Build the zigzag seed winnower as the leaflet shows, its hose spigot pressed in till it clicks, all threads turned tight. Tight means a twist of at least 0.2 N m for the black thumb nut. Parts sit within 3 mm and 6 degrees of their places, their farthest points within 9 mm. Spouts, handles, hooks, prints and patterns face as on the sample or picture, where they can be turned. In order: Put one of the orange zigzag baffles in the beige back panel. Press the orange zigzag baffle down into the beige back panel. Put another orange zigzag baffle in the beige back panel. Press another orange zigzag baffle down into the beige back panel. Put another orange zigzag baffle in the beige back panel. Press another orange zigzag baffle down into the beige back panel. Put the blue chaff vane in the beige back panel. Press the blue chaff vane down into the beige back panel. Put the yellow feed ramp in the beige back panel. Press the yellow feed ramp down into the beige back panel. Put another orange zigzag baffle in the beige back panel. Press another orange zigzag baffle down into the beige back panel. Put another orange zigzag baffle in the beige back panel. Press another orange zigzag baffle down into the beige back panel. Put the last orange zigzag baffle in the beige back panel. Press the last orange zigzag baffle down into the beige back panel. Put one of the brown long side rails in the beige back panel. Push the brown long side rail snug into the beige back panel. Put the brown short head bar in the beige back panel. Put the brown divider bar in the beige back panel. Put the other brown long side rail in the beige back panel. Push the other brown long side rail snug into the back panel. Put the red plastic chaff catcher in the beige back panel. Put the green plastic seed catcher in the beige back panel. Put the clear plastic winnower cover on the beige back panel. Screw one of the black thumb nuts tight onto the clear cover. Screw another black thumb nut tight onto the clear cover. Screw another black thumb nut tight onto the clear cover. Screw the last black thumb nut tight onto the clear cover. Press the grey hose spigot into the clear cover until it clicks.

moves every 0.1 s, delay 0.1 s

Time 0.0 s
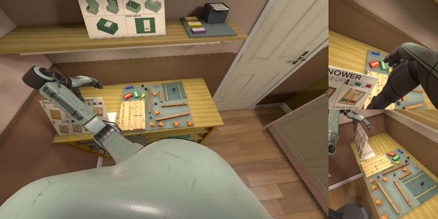C556 R383624365500600500527500596115t519487648i527625649m505626650r484626645e435618294 E516557

hold
R504501500
R509504500
R520512500
R533521501500501500500
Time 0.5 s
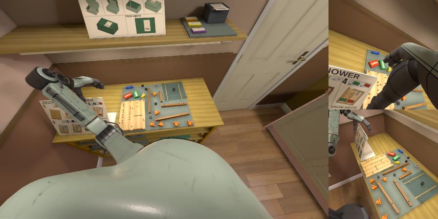C556 R388626365500600500527500596115t519487648i527625649m505626650r484626645e438622293 E516557

R544530501
R550536501500502500500
R553539502
R554540501
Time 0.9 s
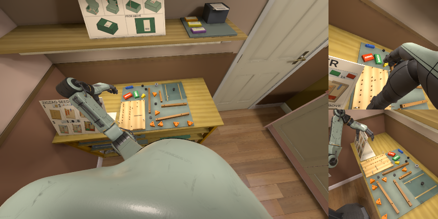C556 R409641365500600500529500596115t519487648i527625649m505626650r484626645e454637289 E516557

R551540501500501499500
R546540501500502499500
R536538501
R525535500500501500500
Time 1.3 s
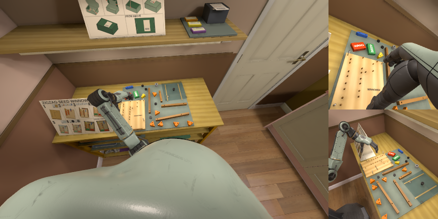C556 R428659365500600500531500595115t519487648i527625649m505626650r484626645e470648281 E516557

R513528500
R505519500
R500510500
hold
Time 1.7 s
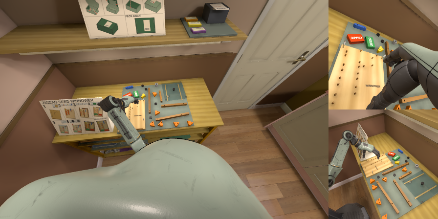C556 R432668365500600500531500595115t519487648i527625649m505626650r484626645e475651277 E516557

hold
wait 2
B499500501
B495500507
B489500518
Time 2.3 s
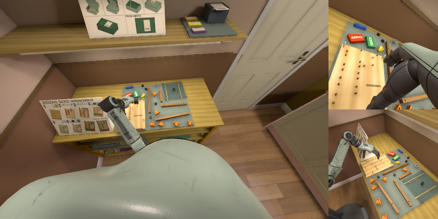C556 R432668365500600500531500595115t519487648i527625649m505626650r484626645e475651276 E516557

B481499530
R498499497 B474499541
B468499549
R499499498 B464498555
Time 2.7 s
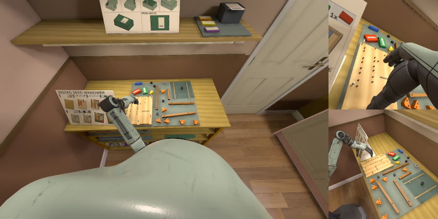C556 R432668365500600500531500595115t519487648i527625649m505626650r484626645e475651276 E516557

B462498559
B461498559
B462498557
B465498554
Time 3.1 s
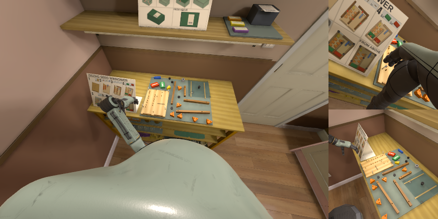C556 R432668365500600500531500595115t519487648i527625649m505626650r484626645e475651277 E516557

B470498547
B475499538
B481499527
B489499517
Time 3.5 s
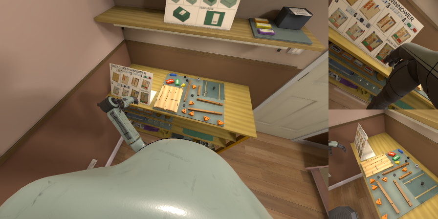C556 R432668365500600500531500595115t519487648i527625649m505626650r484626645e475651277 E516557

R502500502 B498500507
B508500503
B519500505
B530500510
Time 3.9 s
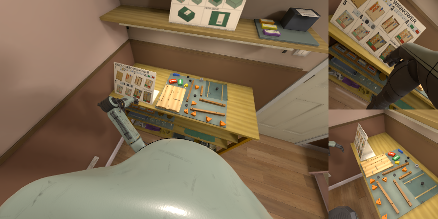C556 R432667366500600500531500595115t519487648i527625649m505626650r484626645e475651278 E516557

B540500515
B548501518
B553501519
B555501518
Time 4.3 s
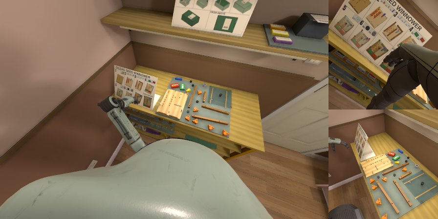C556 R432668365500600500531500595115t519487648i527625649m505626650r484626645e475651277 E516557

B555501517
B554501517
B549501514
B541500512
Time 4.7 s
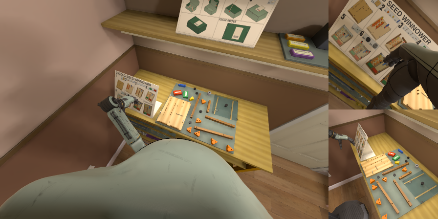C556 R432668365500600500531500595115t519487648i527625649m505626650r484626645e475651276 E516557

B531500509
B521500508
B510500504
hold
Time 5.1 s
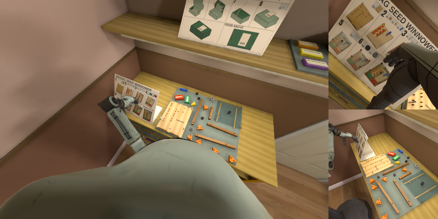C556 R432668365500600500531500595115t519487648i527625649m505626650r484626645e475651276 E516557

R500499498
hold
hold
hold
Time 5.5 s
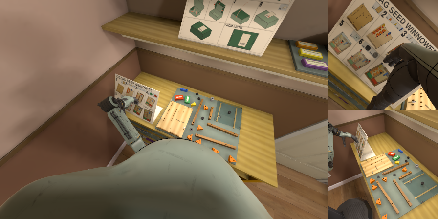C556 R432668365500600500531500595115t519487648i527625649m505626650r484626645e475651277 E516557

hold
hold
E499500
E486500
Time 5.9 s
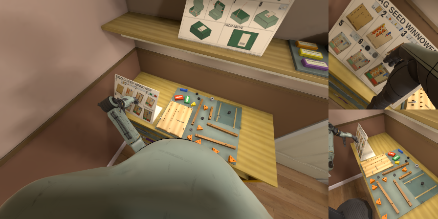C556 R432668365500600500531500595115t519487648i527625649m505626650r484626645e475651277 E516557

E458500
E425500
E399500
E391500
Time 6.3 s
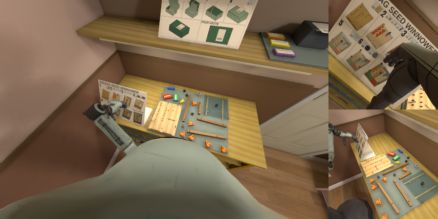C556 R400668344500600500506500600115t519487648i527625649m505626650r484626645e464651269 E500557

E403500
E433500
hold
hold
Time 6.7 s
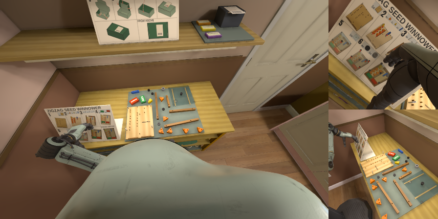C556 R368668304500600500472500596115t519487648i527625649m505626650r484626645e454651256 E481557

hold
hold
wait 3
Ri499500500m500497500
Ri497500500m500477497r500485501
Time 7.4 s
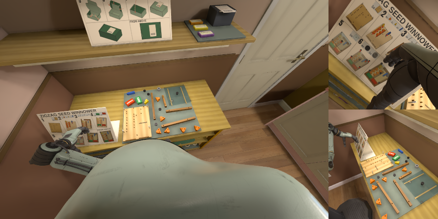C556 R367668302500600500470500595115t519487648i527625649m505625650r484626645e454651255 E480557

Ri495500500m501444479r500454492
Ri494500499m502435451r502428461
Rm502455447r503441441
Rm502483463r503471449
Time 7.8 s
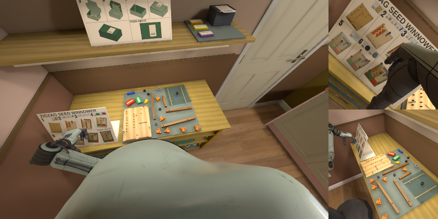C556 R367668302500600500470500595082t519487647i521621650m507556605r485553609e454651255 E480557

hold
Rm500499495r500499492
Rt500501500i499501500r500501494
R505500501500498499500t500504501i499497500m500500499r500501496
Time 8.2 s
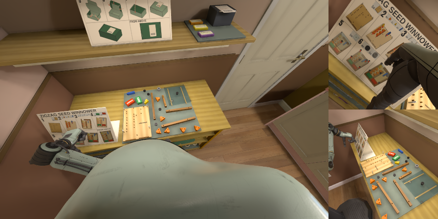C556 R367668302500600500470500595080t520487648i520620650m508552590r487547582e454651255 E480557

R512500503501495499500t500507501i499494500
R526500507501490498500t500509501i500491500
R540500511502485496500t500510501i500491500
R550500513503481494500t499511500i500490500
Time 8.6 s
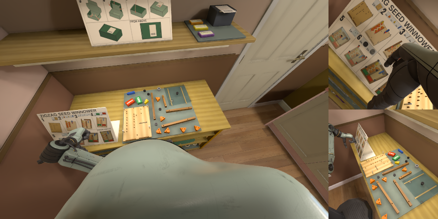C556 R378668305504600502456499590065t520497649i520610650m508552590r487548580e463655255 E480557

R555500514503478494500t500511500i500490500
R557500514504477494500t500510500i500489500
R558501514505478494500t500509500i500489500
R555501514505479495500t500510500i500496500
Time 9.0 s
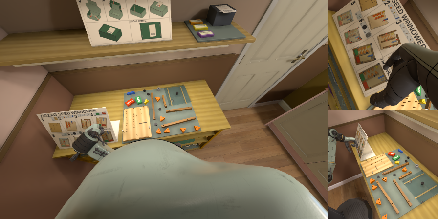C556 R403668312510599511428500570046t520510649i519597650m508552590r487548580e483659251 E480557

R551500513505480496500t500509500i500496500
R547500511505482496500t500505500i501491499m500500499r500500499
R543501510504484496500t500498500i500499500m500500501
R540501510504484497500t500500499i500501500m500500501
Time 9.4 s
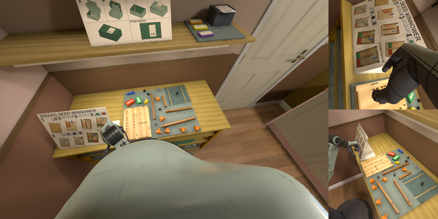C556 R424668317510597520412499547035t520517649i520590650m508552589r487548579e495660243 E480557

R538500510504485497500t500502499i499503500
R537500509504486497500r500500501
R536501509504486498500t500502500m500500499
R536502509504487498500
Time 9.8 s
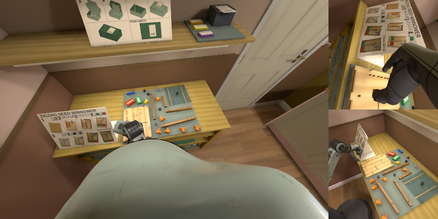C556 R441668321507596529403499526034t519519648i519593650m508553590r487548580e497660237 E480557

R535504508504487498500
R535507508504487498500
R535508509504487499500
R536514509504486499500
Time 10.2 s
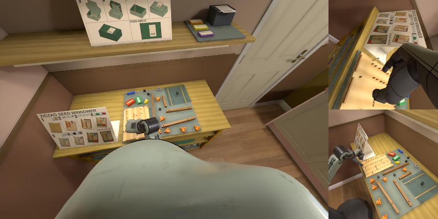C556 R456670325501593536400499505034t520519648i519593650m508552589r487548580e495659235 E480557

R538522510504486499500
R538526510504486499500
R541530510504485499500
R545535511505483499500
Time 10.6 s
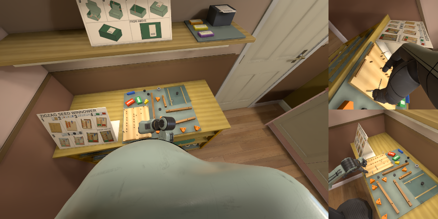C556 R473680329491591542402498483034t520519648i519593650m508552589r487548580e492660238 E480557

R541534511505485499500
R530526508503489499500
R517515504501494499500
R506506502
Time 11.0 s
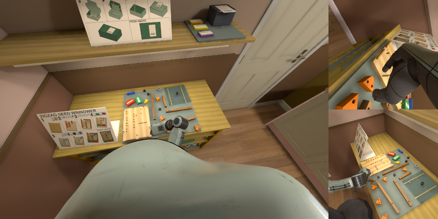C556 R486691333483588545406499466034t520519648i519593650m508552589r487548580e493660244 E480557

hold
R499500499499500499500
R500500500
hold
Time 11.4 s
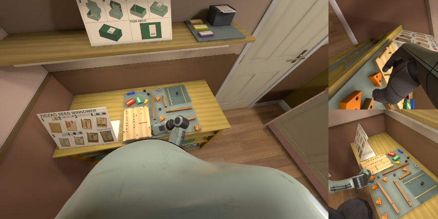C556 R486692333483588544406500465034t520519648i519593650m508552589r487548580e494660245 E480557

R499500500499501499500t500502500i500497500
R497500499497504499500t500506500i500494500
R495500499493508498500t500509500i501490500
R492499499489513497500t500511500i501489500
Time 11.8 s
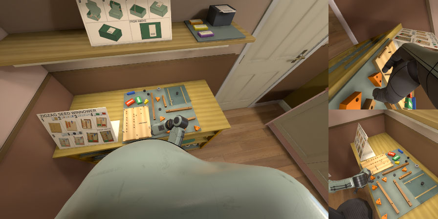C556 R486692333488591540404500471026t520524648i520587650m508552589r487548580e494660245 E480557

R489499499485518497500t500510500i501489500
R487499498482521497500t500509500i501489500
R488499499481522499500t500509500i501489500
R489499499482521501500t500509500i501495500
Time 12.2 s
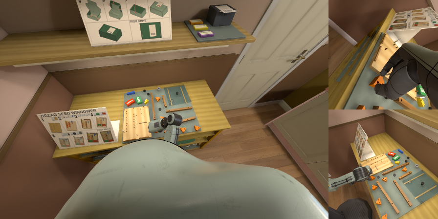C556 R481692331500599516400500502007t520536649i521573650m508552589r487548580e494660246 E480557

R492499499485517501500t500508500i501495500
R495500500490511501500t500503500
R497500500495506501500i500497499
Rt501512496i502487495m500500498r500500497
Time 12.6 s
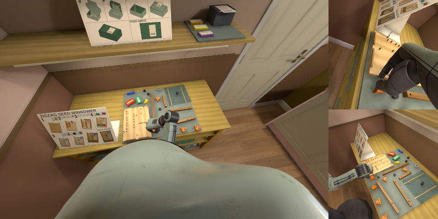C556 R478692330501600500402501520000t520543649i522568650m508552589r487548580e494660248 E480557

Rt500501500i499500500m500500501r500500499
Rt501507498i501494499m500500499r500500499
Rt500501500i500500501m500500496r500500496
Rt501510496i502490496m500500496r500500496
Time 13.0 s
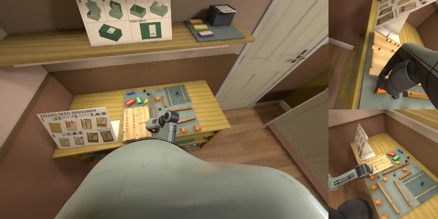C556 R478692330500600500402500520000t520547647i523564649m508552587r487548578e494660248 E480557

Rt499497501i499505501m500500502r500500502
hold
hold
hold
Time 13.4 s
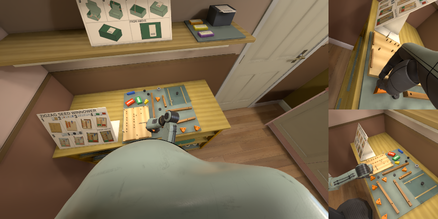C556 R478692330500600500402500520000t519545648i522568650m508552589r487548580e494660248 E480557

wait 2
R500508500500501501500
R500515499
R500515499
R500512501
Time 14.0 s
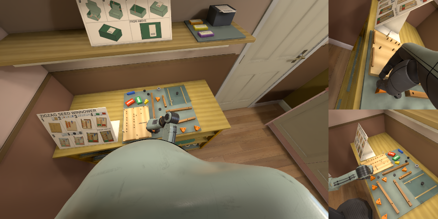C556 R478696330499600500402500521000t519545648i522568650m508552589r487548580e494660247 E480557

R502508504
R504503508
R505500510
R504500508
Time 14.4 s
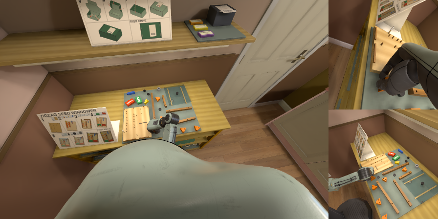C556 R479699332499600500402500521000t519545648i522568650m508552589r487548580e494660249 E480557

R502499504
R499497500
R498492497
R498487496m500500501
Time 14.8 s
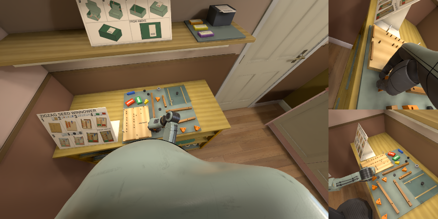C556 R480698333499600500402500521000t519545648i522568650m508552589r487548580e495660250 E480557

R499485498
R500487500
R500492500
hold
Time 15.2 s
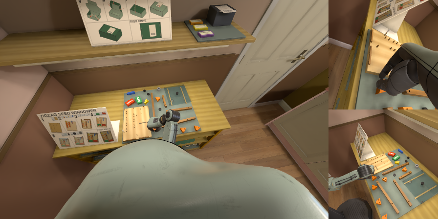C556 R480692333500600500402500521000t519545648i522568650m508552590r487548580e495660251 E480557

hold
hold
R500500501502497499500t500495500i499504500
R500500502506493499500t500491500i499508500
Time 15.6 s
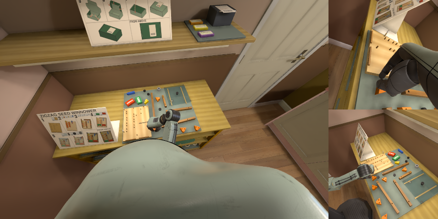C556 R480692333500600501402500519000t519544648i522569650m508552590r487548580e495660251 E480557

R500500503511487499500t500489500i499511500
R501500503514481499500t500489500i498511500
R501500504517477500500t500489500i498511500
R502501505519475502500i499508500
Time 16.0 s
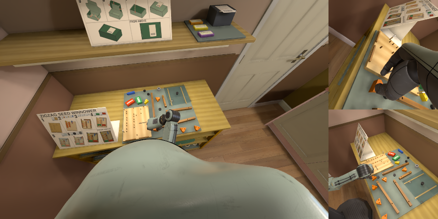C556 R480692335498598522400500492018t519530648i520582650m508552590r487548580e495660250 E480557

R503502505518476503500
R503501505515479504500
R502501504511485504500
R501502502507490502500
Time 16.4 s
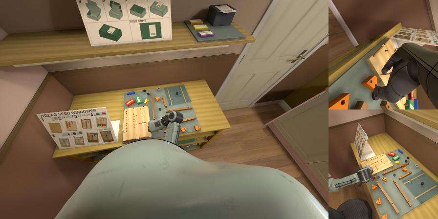C556 R480692338483589541407499462024t519526648i520587650m508552590r487548580e495660250 E480557

hold
R500500500500499500500
hold
hold
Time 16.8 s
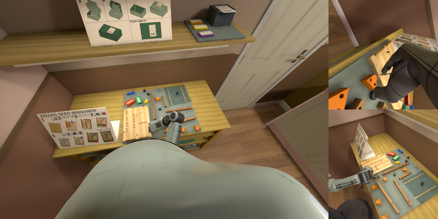C556 R480692338480588542409500458025t519526648i520587650m508552590r487548580e495660251 E480557

R502503501500500500500
R503506502
R502509501
R500512500
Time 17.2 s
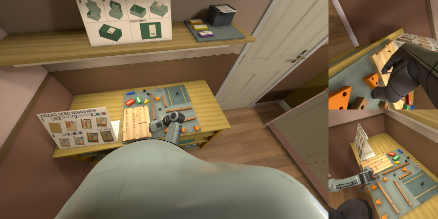C556 R481694339480588543409500458025t519526648i520587650m508552590r487548580e495660251 E480557

R500513500500499500500
R500511500
R500508500
R500505500
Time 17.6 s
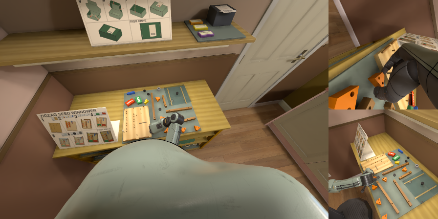C556 R481699339480588542410500457025t519526648i520587650m508552590r487548580e495660250 E480557

hold
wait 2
Rt500503500i500497500
Rt500504500i500496500
Rt500504500i500496500
